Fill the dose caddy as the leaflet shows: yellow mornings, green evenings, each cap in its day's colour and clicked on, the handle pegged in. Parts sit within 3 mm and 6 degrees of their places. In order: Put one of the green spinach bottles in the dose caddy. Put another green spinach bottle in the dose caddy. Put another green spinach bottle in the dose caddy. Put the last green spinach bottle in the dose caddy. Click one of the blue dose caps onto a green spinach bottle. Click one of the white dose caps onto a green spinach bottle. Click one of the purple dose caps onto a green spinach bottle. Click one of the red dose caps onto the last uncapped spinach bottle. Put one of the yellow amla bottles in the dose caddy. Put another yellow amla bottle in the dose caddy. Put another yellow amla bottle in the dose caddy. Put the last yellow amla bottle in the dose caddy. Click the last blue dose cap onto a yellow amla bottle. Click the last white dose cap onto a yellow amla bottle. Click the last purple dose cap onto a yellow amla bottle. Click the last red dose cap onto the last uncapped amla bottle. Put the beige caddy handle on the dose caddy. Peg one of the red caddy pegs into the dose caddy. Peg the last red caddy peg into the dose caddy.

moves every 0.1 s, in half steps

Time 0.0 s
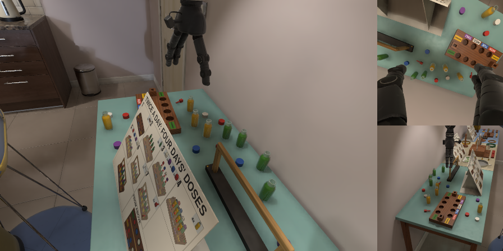C539 R499558399499600501440499580152t500408677i515590678m485590678e499464290

R496498501
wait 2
R498498499e504498499
Re508494500
Re510494501
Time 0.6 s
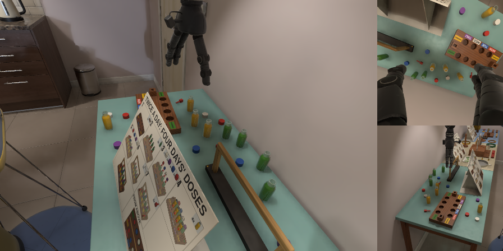C539 R499558399499600500440499580152t500408677i515590678m485590678e500462290

Re510494501
Re508490500
Re510486501
Re512486501
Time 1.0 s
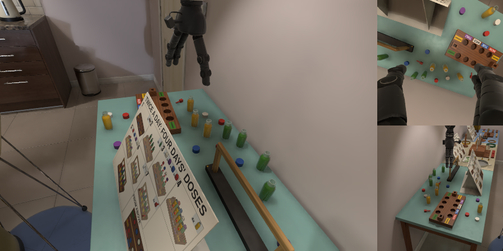C539 R499558399499600500440499580152t500408677i515590678m485590678e501459291

Re512486501
Re512486501
Re512484501
Re512482501
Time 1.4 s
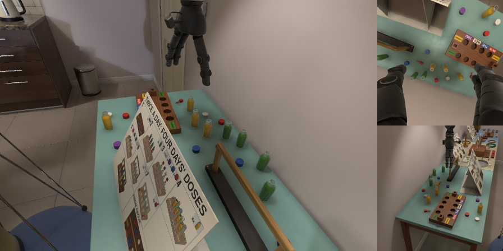C539 R499559399499600500440499580152t500408677i515590678m485590678e503455292

Re510482501
Re510484501
Re510486503
Re510486503
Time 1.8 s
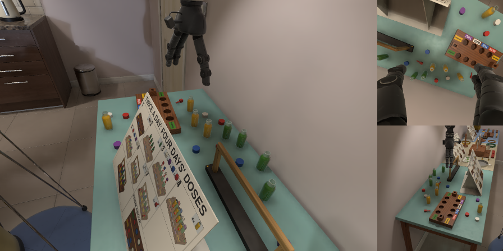C539 R499559399499600500440499580152t500408677i515590678m485590678e505450293

Re510486503
Re510488503
R498496501e508490500
Re506492500
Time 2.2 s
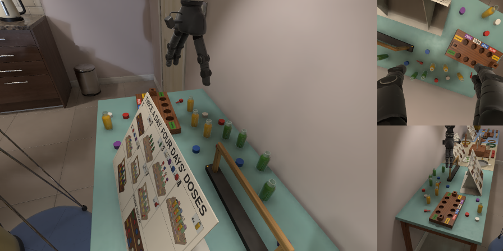C539 R499559399499600500440499580152t500408677i515590678m485590678e507446294

Re504494499
R496494501e504496499
hold
hold
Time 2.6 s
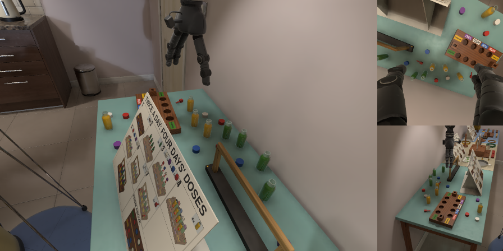C539 R499559399499600500440499580152t500408677i515590678m485590678e507445294

hold
hold
hold
R514512502t500506500i500494500m500494500e497486505
R536532503500502500500t500512500i500488500m500488500e497488512
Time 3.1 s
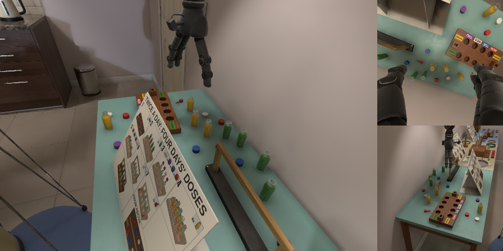C539 R502561399499600500440499580152t500412677i515586679m485586679e507443295

R559550505500510500500t500511500i500489500m500489500e507518514
R571566504501518498500t500510499i500490499m500490499e515546514
R579574506501526498500t500507499i500490499m500490499e517552515
R579574506501532498500t500506500i500489500m500489500
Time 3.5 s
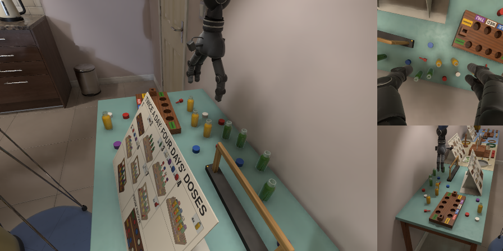C539 R518576401499600500453500588125t500425676i515572678m485572678e509449298

R577570506501534498500t500506500i500488500m500488500
R575570505501534496500t500507500i500487500m500487500e517568515
R575572505501534496500t500508500i500488500m500488500e516572519
R573574504501532498500t500508500i500488500m500488500e512566524
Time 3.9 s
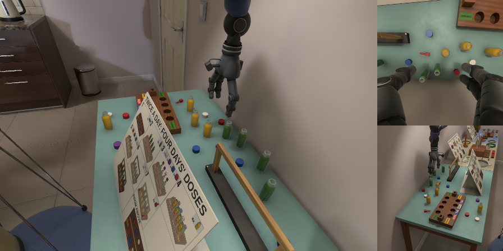C539 R535592402499600500476500597102t500433677i515557678m485557678e512462303

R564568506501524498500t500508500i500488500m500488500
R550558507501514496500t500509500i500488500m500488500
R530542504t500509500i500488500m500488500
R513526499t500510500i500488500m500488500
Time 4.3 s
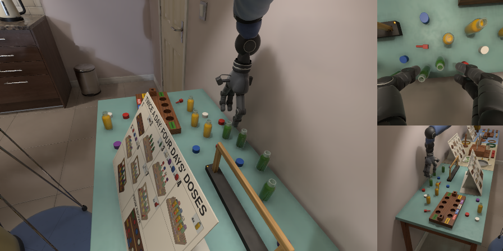C539 R545604402500600499485501599078t500443677i515543678m485543678e514471308

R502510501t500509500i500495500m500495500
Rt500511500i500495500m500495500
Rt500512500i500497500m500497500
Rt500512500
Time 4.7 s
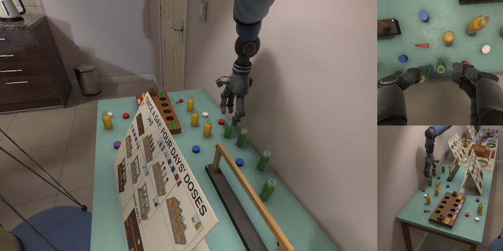C539 R545605403500600500485500599058t500457677i515537678m485537678e514473308

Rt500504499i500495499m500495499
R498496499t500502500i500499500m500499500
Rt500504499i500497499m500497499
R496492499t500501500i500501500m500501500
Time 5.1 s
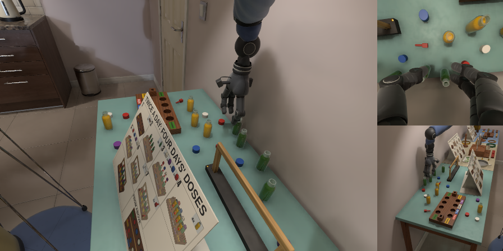C539 R545605403500600500485500599050t500462676i515534677m485534677e514473308

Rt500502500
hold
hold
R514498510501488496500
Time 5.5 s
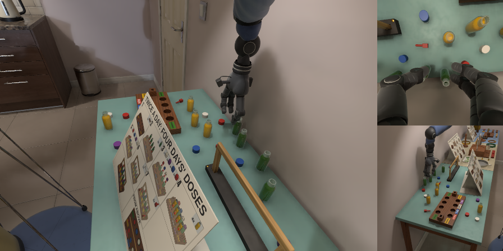C539 R545605403501600500484500599050t500463676i515535678m485535678e514472307

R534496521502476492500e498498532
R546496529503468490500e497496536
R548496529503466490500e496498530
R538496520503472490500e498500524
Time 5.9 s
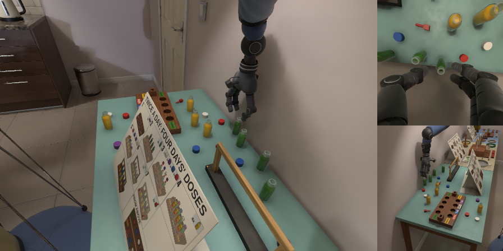C539 R555605408506600502464500593050t500463676i515535678m485535678e513471313

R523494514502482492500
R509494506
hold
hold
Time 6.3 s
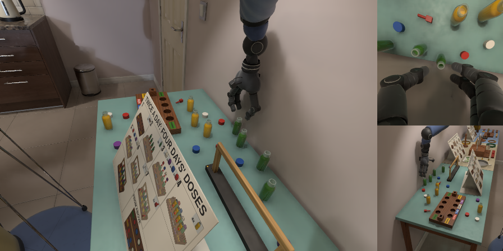C539 R558605409508600503457501590050t500463676i515535678m485535678e513470315

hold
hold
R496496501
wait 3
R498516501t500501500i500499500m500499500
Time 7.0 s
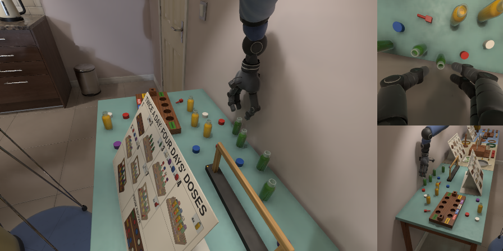C539 R558605410509600504457500590050t500463676i515535678m485535678e513470315

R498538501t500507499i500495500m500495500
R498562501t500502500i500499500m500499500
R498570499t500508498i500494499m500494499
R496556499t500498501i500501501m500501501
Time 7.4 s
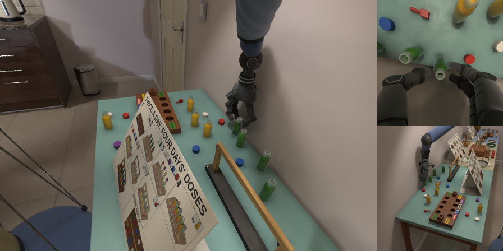C539 R558617410508600503457501590043t500467676i515532677m485532677e513478317

R496534499t500498501e500526515
R496512499
R496500501i500501500m500501500
hold
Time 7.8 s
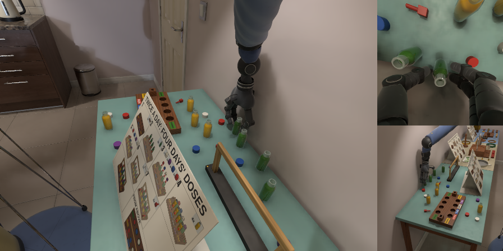C539 R558622410509600503457501590045t500465677i515533678m485533678e514480318

hold
Rt500504500i500495500m500495500
Rt500511500i500489500m500489500
Rt500506499i500496499m500496499
Rt500502500i500498500m500498500
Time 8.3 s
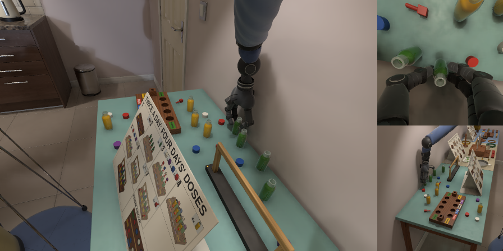C539 R558622410509600504457501590031t500473677i515526678m485526678e514480318

Rt500502499i500498499m500498499
Rt500511497i500491498m500491498
Rt500519494i500485496m500485496
Rt500518494i500486496m500485496
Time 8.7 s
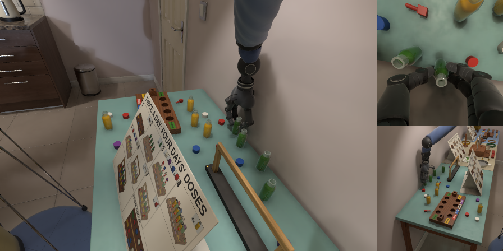C539 R558622410509600504457501590026t500475676i515523677m485525677e514480318

R496494501i500489497
R488480505i500489497m500485496
R476462512
R449450528500502500500m500485495
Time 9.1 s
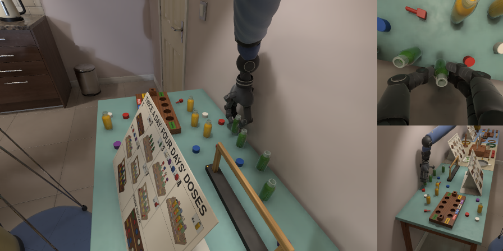C539 R557620410509600504457501590025t500476676i515522677m485525678e513478318

R423448542500504500500e494476523
R410454551500510500500e492476531
R405460556500514500500
R403468555499518502500
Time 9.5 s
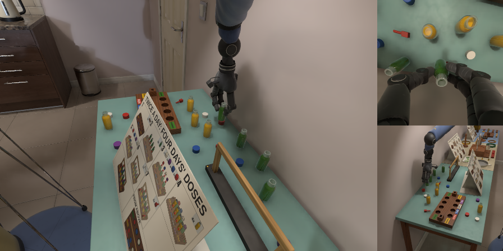C539 R538609421509599504463500593025t500476676i515522677m485524678e512473322

R403476555499518502500
R401482555498518499500t500515495i500490497m500486496e489504557
R399484554498520499500e486500561
R399482556500520500500e484500560
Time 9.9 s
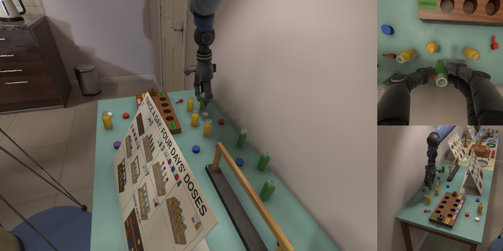C539 R520605432510600502475500597025t500476676i515522677m485525678e510472333

R400484553499520502500e485508558
R403482557499518502500t500514495e481508565
R406488560500518500500i500491497m500487495e478510571
R404494566500518500500e471510579
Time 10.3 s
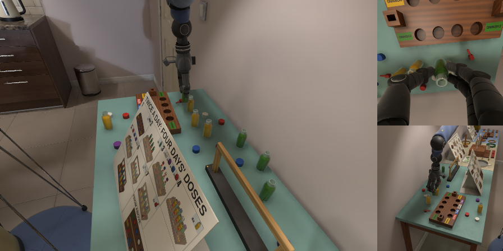C539 R496603445510600501491500600025t500476676i515522677m485525678e506473347

R408496567500518500500
R409504572500516500500e463516586
R418512570500512500500e453496593
R431524561500508500500e456500582
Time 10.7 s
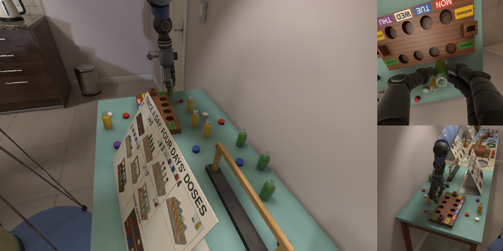C539 R477604460509600499503501600025t500476676i515522677m485525678e497473366

R447528546e468518558
R469530523e483526533
R487520509502500501500
R496510501
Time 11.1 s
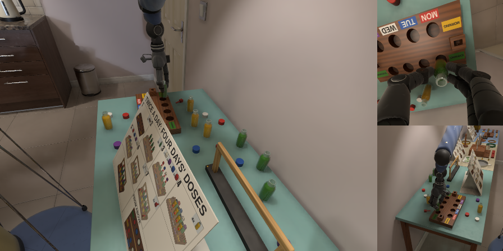C539 R470610466509600499505501600025t500476676i515522677m485525678e492476374

hold
R498498501
hold
hold
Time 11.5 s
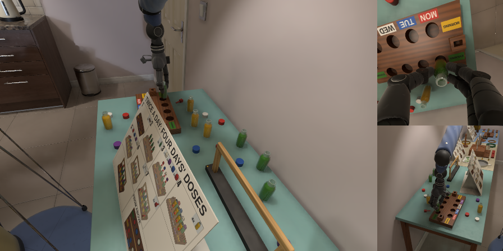C539 R470611467509600499505500600025t500476676i515522677m485525678e492477374

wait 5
R498498499
hold
hold
Rt500515495i500490497m500486496
R494498498
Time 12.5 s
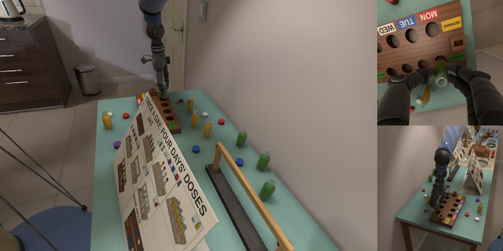C539 R470611466509600499505500600025t500476676i515522677m485525678e492477374

R488500497504502501500
R488502497506502502500
R495504497504500501500
R496510499
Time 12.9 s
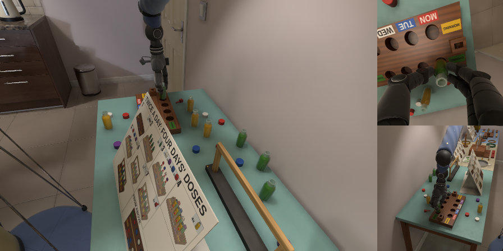C539 R469613466508600502505497600025t500476676i515522677m485525678e494478372

R498520501
R498526501t500513495i500491497
R498526501
R496518499
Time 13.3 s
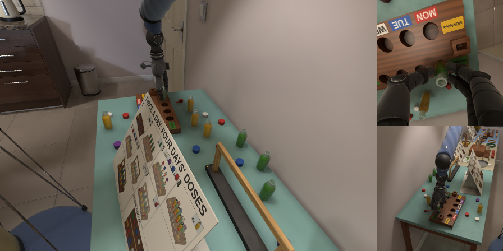C539 R469619466508600502505498600025t500476676i515522677m485525678e494482373

R496506499
hold
hold
R498496501t500510497i500493498m500490497
R498492501t500504499i500498499m500496499
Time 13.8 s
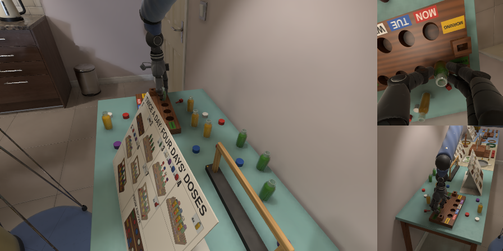C539 R469619466508600502505497600025t500476676i515522677m485525678e494483373

Rt500499500i500501500m500501500
Rt500498500i500502500m500502500
Rt500497500i500503500m500503500
Rt500496500i500504500m500504500
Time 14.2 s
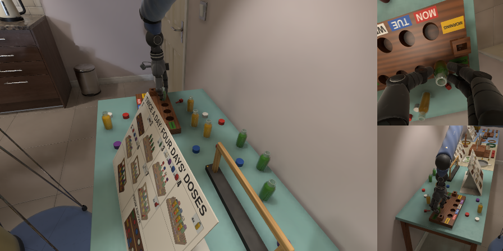C539 R469618466508600502505497600030t500473676i515524677m485527678e494483373

Rt500490500i500511500m500509500
hold
hold
hold
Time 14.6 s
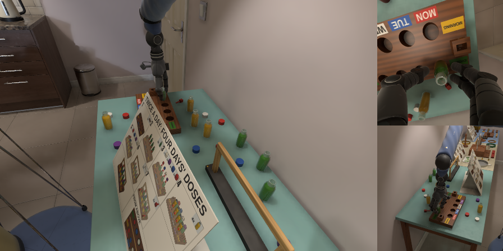C539 R469618466508600502505497600049t500463677i515535678m485535678e494483373

R499474498i500502501e501482496
R502450494
R510430486500498500500
R521428474500496500500
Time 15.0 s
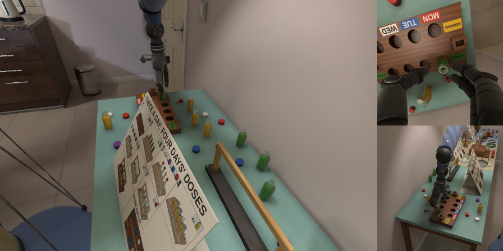C539 R471607464508600503504497600051t500463676i515536678m485536678e495476370

R536438456498494499500e521454450
R549456438498490501500e527462437
R558476426498486501500
R565490418498482501500
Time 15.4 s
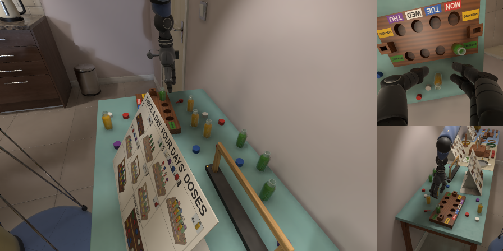C539 R482600450508600503496498600051t500463676i515536678m485536678e501468355

R564498413498478501500e533490411
R562498413498476501500e529488411
R560498412498476501500e525490411
R556498411498476501500e523494411
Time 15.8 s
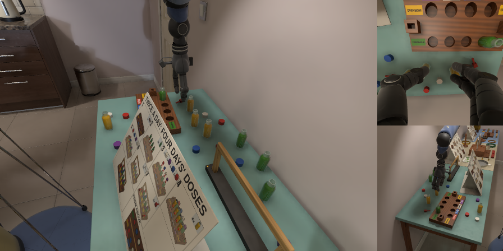C539 R496600431506600503478498597051t500463676i515536678m485536678e508465336

R557498409498474501500e520492408
R558496410498474501500e515492409
R557498409497474503500e513496410
R556494411498476501500e509498416
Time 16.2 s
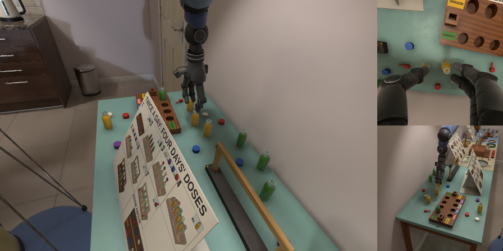C539 R509600412504600503459499591051t500463676i515536678m485536678e511462315

R556494411498476501500e506494415
R557496409498474501500e504502414
R558496412498474501500e506526406
R560496412498476501500e503528410
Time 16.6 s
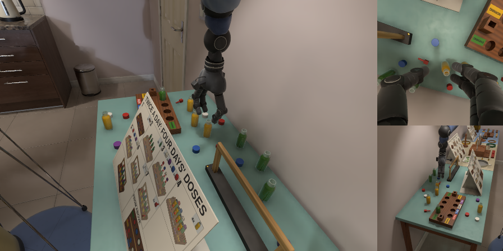C539 R523600392502600503442499582051t500463676i515536678m485536678e513463295

R560498412498476501500e498514421
R557498414498474501500e496520420
R557498414498474501500e495532422
R558500412498474499500e492524428
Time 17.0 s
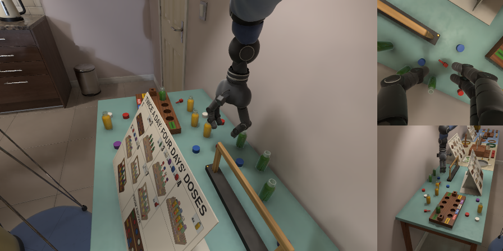C539 R536600373501600502428499569051t500463676i515536678m485536678e512468277

R558502410498476499500e489510437
R558502410498476501500e489506446
R560502412498478501500e490524444
R557504414498482499500e490536444
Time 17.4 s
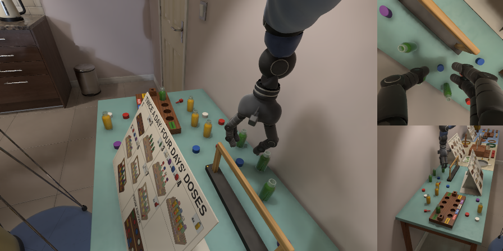C539 R548601356499600501418499557051t500463676i515536678m485536678e509470263

R556508413498488499500e488524449
R555508415498490499500
R548508426
R538508440
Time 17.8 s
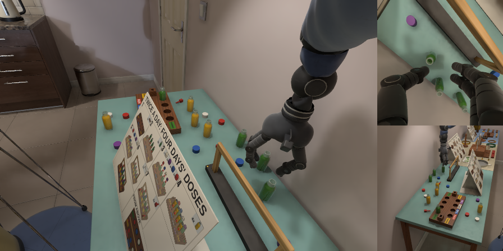C539 R560603338499600501413498550051t500463676i515536678m485536678e506474252

R525508461
R514506479
R504502491
hold
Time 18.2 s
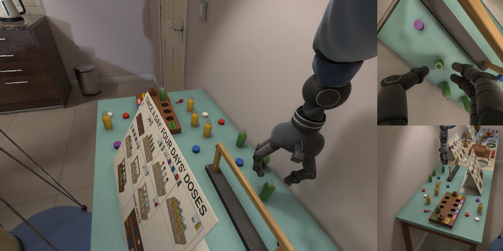C539 R565605332499600501414499550051t500463676i515536678m485536678e506475250

hold
hold
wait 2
R498496501500498500500
hold
